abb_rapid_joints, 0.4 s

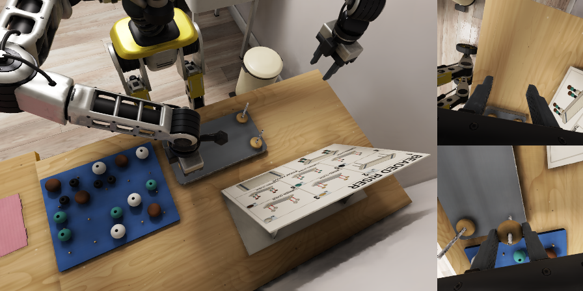R joints 100 25 -112 92 -81 72 -26, 465 -92 84, 0 0 -100, 100 0 0, 37. L joints 85 78 -75 112 -87 100 126, 377 370 175, 0 0 -100, 100 4 0, 53. Torso joints 433. Base. Camera 682 -173 740, -32 26 -91, 42 90 11
T_ROB_R: MoveAbsJ [99.9,24.8,-112.1,91.6,-81.1,72.0,-26.1], vmax, fine, tool0;
T_ROB_R: g_MoveTo 37.1;
T_ROB_L: MoveAbsJ [85.1,78.4,-75.3,111.7,-87.2,99.5,125.8], vmax, fine, tool0;
T_ROB_L: g_MoveTo 52.5;
Set_torso [432.7];
Set_base [0.0,0.0,0.0];

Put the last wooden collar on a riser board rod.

T_ROB_R: MoveAbsJ [94.6,23.4,-114.2,89.2,-85.1,67.7,-25.8], vmax, fine, tool0;
T_ROB_R: g_MoveTo 31.6;
